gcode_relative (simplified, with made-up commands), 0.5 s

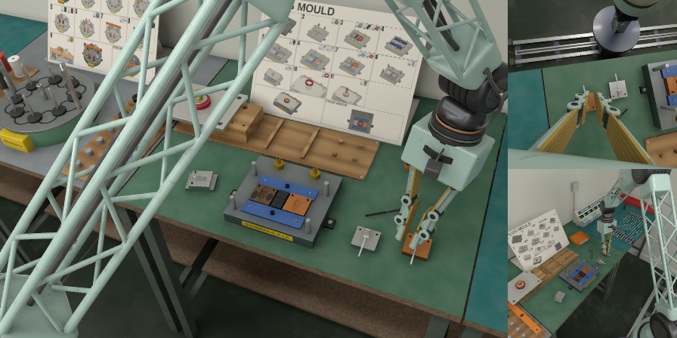R 596 -404 839, -21 12 -97, 29 95 5, 18. Base. Camera -55 -458 1672, 60 36 -72, 44 -90 -9

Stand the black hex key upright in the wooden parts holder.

G91 G1 X71.3 Y32.1 Z4.3 A6.8 B20.5 C-26.3 S20.9
